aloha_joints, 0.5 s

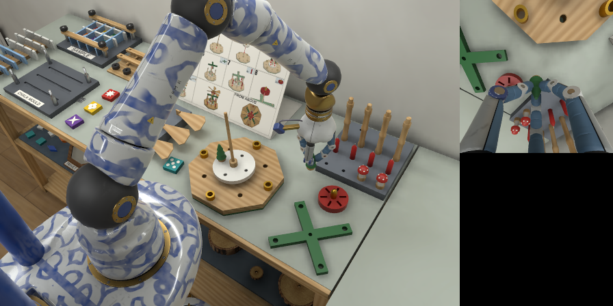R joints 1 47 -22 95 26 43 -48, 539 -136 96, 0 2 -100, 98 20 1, 10, tips 0 -14 146, 12 7 146, -10 6 146. Torso joints 561. Base. Camera -122 -447 879, 52 46 -72, 60 -80 -8
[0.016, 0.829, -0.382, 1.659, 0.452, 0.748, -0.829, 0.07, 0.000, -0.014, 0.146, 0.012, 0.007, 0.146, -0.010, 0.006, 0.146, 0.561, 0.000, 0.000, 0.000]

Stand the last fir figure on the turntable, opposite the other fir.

[-0.119, 0.606, -0.361, 2.055, 0.518, 0.600, -0.691, 0.00, 0.000, -0.002, 0.140, -0.004, -0.002, 0.137, 0.006, -0.004, 0.136, 0.561, 0.000, 0.000, 0.000]
